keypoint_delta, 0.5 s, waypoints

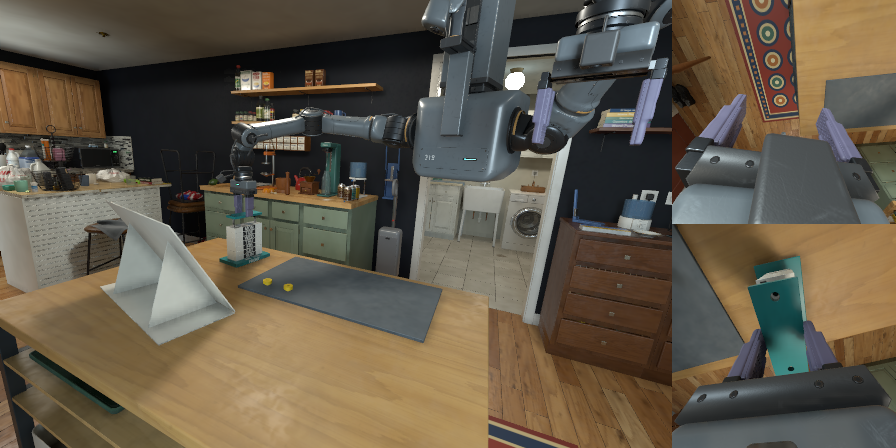R -342 239 1149, 0 100 0, -84 0 55, 49. L 336 -38 432, 0 100 0, -73 0 69, 94. Base. Camera 432, 1 23 97, 100 -5 0

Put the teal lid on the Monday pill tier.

R500506500491501505506501494
